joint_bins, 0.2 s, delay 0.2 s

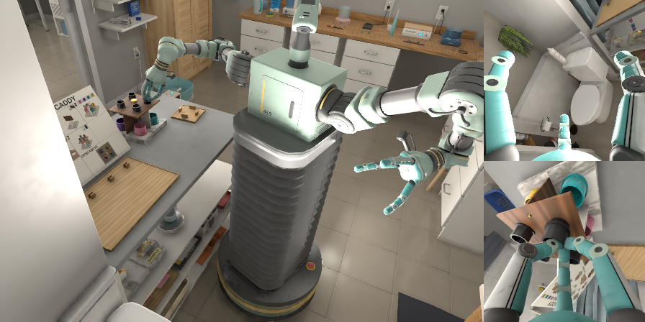R joints 108 130 -96 126 -135 94 87, 203 -620 167, 39 -24 -89, 49 87 -2, 1, tips 0 -9 147, 7 4 146, -8 4 146. L joints 152 43 82 138 3 135 5, 198 396 321, 85 -48 -21, -53 -80 -29, 142, tips 0 82 147, 71 -41 147, -71 -41 147. Torso joints 389. Base. Camera 939 545 897, -60 -50 -63, -66 75 5

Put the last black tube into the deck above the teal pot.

129 128 126 128 127 127 129 0 128 128 128 128 128 128 128 128 128 128 128 128 128 128 128 128 255 128 128 128 128 128 128 128 128 128 128 128 128 128
